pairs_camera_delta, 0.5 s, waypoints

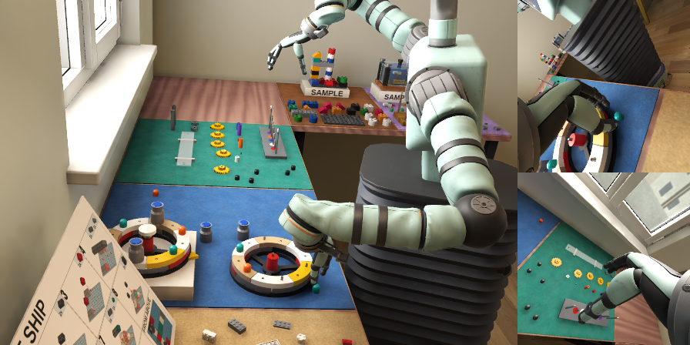R 82 -295 1498, -8 90 43, -96 -18 21, 81, tips 13 -10 103, 18 89 104, 3 90 105. L 120 206 1061, -8 90 43, -43 36 -83, 26, tips 12 -20 104, 18 -58 105, 3 -58 105. Base. Camera 1428, 8 -90 -43

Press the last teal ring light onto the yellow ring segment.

R: position x=+0 y=+0 z=+0 rotation rx=+0.0 ry=+0.0 rz=+0.1 | L: position x=-1 y=+22 z=+11 rotation rx=-0.1 ry=-0.7 rz=-0.1 grip=-12 thumb thumb_x=+0 thumb_y=-5 thumb_z=+0 index index_x=+0 index_y=+6 index_z=+0 middle middle_x=+0 middle_y=+7 middle_z=+0 | base forward=+0 left=+0 turn_left=+0.0
